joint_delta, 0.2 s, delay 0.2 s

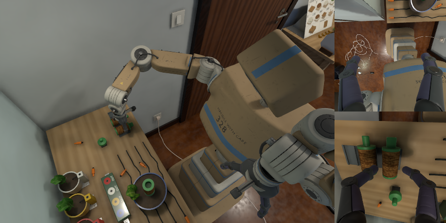R joints 99 45 -117 82 -74 1 37, 425 -434 83, 1 -15 -99, 0 99 -15, 51, tips 0 -34 146, 0 34 147. L joints 168 16 -116 106 -69 70 -94, 262 159 458, 0 0 -100, 0 -100 0, 126, tips 0 75 146, 0 -74 147. Torso joints 486. Base. Camera 520 142 1003, -32 -47 -82, -85 52 4

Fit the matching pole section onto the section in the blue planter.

R457485493454533498483500t500500500i500500499 B500500500
